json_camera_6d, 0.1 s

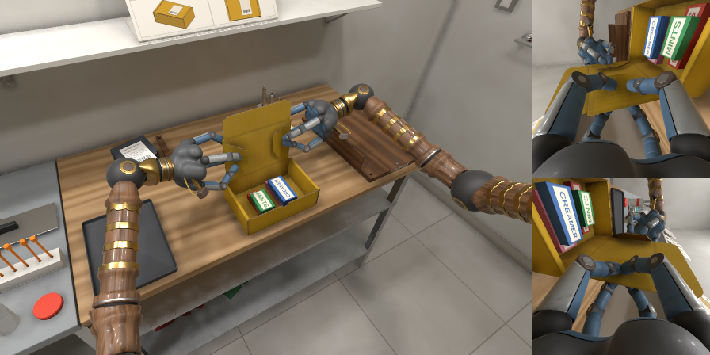R 53 -119 935, -87 48 -12, -47 -88 -11, 8, tips 0 -13 172, 13 -3 168, -2 15 171, -14 1 172. L -96 -54 865, 79 -18 59, 22 98 0, 38, tips 0 27 175, 26 3 174, -2 -31 175, -30 -3 175. Base. Camera 1607, 3 -70 -72
{"right": {"position": [0.053, -0.119, 0.935], "rotation": [0.158, 0.041, -0.987, -0.468, -0.877, -0.111], "gripper": 0.008, "thumb": [0.000, -0.013, 0.172], "index": [0.013, -0.003, 0.168], "middle": [-0.002, 0.015, 0.171], "ring": [-0.014, 0.001, 0.172]}, "left": {"position": [-0.096, -0.054, 0.865], "rotation": [0.578, -0.127, -0.806, 0.216, 0.976, 0.002], "gripper": 0.038, "thumb": [0.000, 0.027, 0.175], "index": [0.026, 0.003, 0.174], "middle": [-0.002, -0.031, 0.175], "ring": [-0.030, -0.003, 0.175]}, "base": [0.000, 0.000, 0.000]}

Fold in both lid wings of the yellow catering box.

{"right": {"position": [0.052, -0.119, 0.935], "rotation": [0.155, 0.039, -0.987, -0.467, -0.878, -0.108], "gripper": 0.000, "thumb": [0.000, -0.005, 0.167], "index": [0.002, 0.005, 0.159], "middle": [0.000, 0.011, 0.169], "ring": [-0.004, -0.014, 0.164]}, "left": {"position": [-0.117, -0.045, 0.856], "rotation": [0.577, -0.127, -0.807, 0.217, 0.976, 0.002], "gripper": 0.077, "thumb": [0.000, 0.042, 0.178], "index": [0.054, -0.001, 0.179], "middle": [0.002, -0.057, 0.179], "ring": [-0.049, 0.001, 0.179]}, "base": [0.000, 0.000, 0.000]}
